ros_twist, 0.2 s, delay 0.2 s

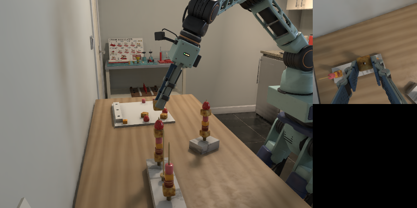R 666 260 271, 42 -3 -91, -6 -100 1, 31. Base. Camera 793 1010 504, -14 -94 -31, -99 15 -1

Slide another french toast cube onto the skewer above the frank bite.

twist: {linear: {x: 0.001, y: 0.244, z: -0.024}, angular: {x: -0.02, y: 0.00, z: 0.05}}
gripper: {position: 0.028}
cmd_vel: {linear: {x: 0.000, y: 0.000}, angular: {z: 0.00}}
